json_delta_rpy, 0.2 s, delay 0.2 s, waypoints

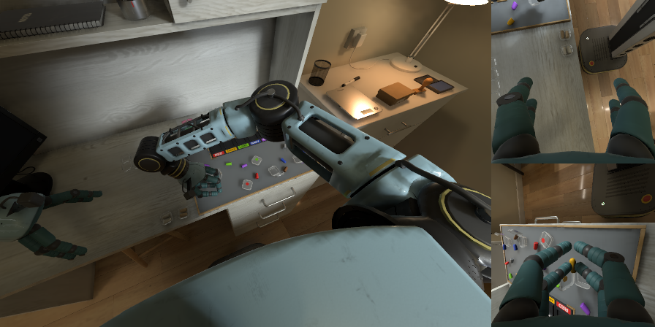R 369 -17 59, -23 -52 -82, -5 85 -53, 2, tips 19 -9 131, 19 9 131, -19 10 131, -19 -10 131. L 345 295 164, -7 -42 -91, -99 17 -1, 112, tips 19 66 131, 19 -66 131, -19 -66 131, -19 66 131. Base. Head -22 57. Camera 118 -24 563, 50 -20 -84, -37 -93 0

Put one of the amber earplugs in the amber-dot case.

{"right": {"position": {"x": 38.1, "y": -1.1, "z": -14.5}, "rotation": {"roll": 0.5, "pitch": -0.1, "yaw": 0.3}, "thumb": {"thumb_x": 0.0, "thumb_y": -0.6, "thumb_z": -0.1}, "index": {"index_x": 0.0, "index_y": 0.3, "index_z": 0.1}, "middle": {"middle_x": 0.0, "middle_y": -1.5, "middle_z": -0.6}, "ring": {"ring_x": 0.0, "ring_y": 0.9, "ring_z": 0.0}}, "left": {"position": {"x": 0.3, "y": -0.6, "z": -0.2}}, "base": {"forward": 0.5, "left": 0.5, "turn_left": 0.0}}
